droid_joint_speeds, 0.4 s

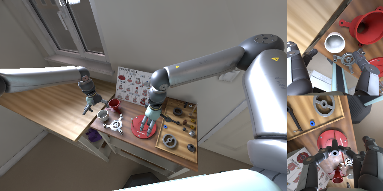R joints 110 28 -113 124 -68 8 48, 417 -99 177, -1 3 -100, -71 70 3, 13, tips 0 -17 144, 23 78 145, 0 14 146, -23 78 145. L joints 105 32 -126 82 -63 16 -119, 606 259 118, 0 -1 -100, 18 -98 1, 96, tips 0 58 145, 23 -99 132, 0 -56 146, -23 -102 129. Torso joints 825. Base. Camera 137 -10 694, 70 -9 -71, -13 -99 0

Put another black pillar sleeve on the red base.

[-0.04, 0.00, -0.02, -0.01, 0.01, -0.04, -0.01, 1.00, 0.000, 0.000, 0.000, 0.000, 0.000, 0.000, 0.000, 0.000, 0.000, 0.000, 0.000, 0.000, 0.00, 0.00, 0.00, 0.00, 0.00, 0.00, 0.00, 0.24, 0.000, 0.000, 0.000, 0.000, 0.000, 0.000, 0.000, 0.000, 0.000, 0.000, 0.000, 0.000, 0.000, 0.000, 0.000, 0.000]
